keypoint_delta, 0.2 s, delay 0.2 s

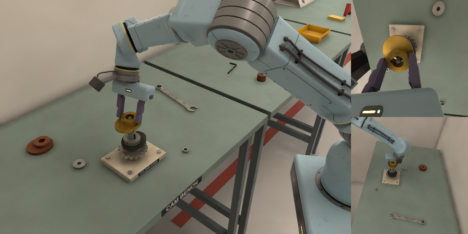R -139 486 706, -15 94 -30, -89 0 46, 45. Camera 639, 0 58 82, 100 0 0

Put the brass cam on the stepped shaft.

R500528500493499504510500496
